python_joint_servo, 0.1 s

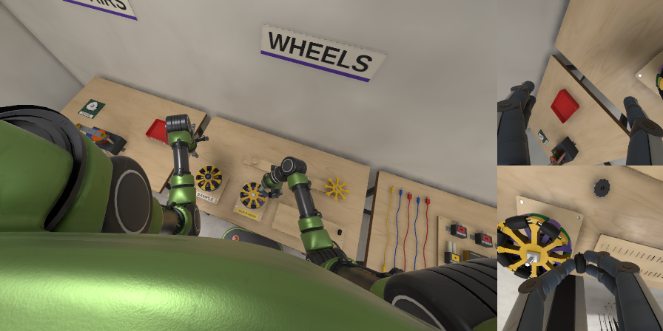R joints -25 -1 88 40 -89 102, 357 -12 138, -18 -6 -98, 26 -97 2, 12, tips 0 -15 145, 12 14 147, -12 14 146. L joints 24 0 101 0 -106 0, 489 404 217, 51 23 -83, -75 -34 -56, 126, tips 0 75 145, 12 -74 147, -12 -74 147. Torso joints 832. Base. Camera 90 17 1034, 39 11 -91, 27 -96 0
right.servo_j([-0.432, -0.025, 1.531, 0.703, -1.558, 1.785])
right.gripper.move(0.012)
right.move_thumb(0.000, -0.015, 0.145)
right.move_index(0.012, 0.014, 0.147)
right.move_middle(-0.012, 0.014, 0.146)
left.servo_j([0.422, -0.006, 1.755, 0.000, -1.850, 0.002])
left.gripper.move(0.126)
left.move_thumb(0.000, 0.075, 0.145)
left.move_index(0.012, -0.074, 0.147)
left.move_middle(-0.012, -0.074, 0.147)
torso.move(0.832)
base.move(0.000, 0.000, 0.000)

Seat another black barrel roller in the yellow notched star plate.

right.servo_j([-0.475, 0.027, 1.447, 0.720, -1.528, 1.784])
right.gripper.move(0.000)
right.move_thumb(0.000, -0.007, 0.143)
right.move_index(0.012, 0.007, 0.144)
right.move_middle(-0.012, 0.007, 0.144)
left.servo_j([0.422, -0.007, 1.757, 0.000, -1.850, 0.002])
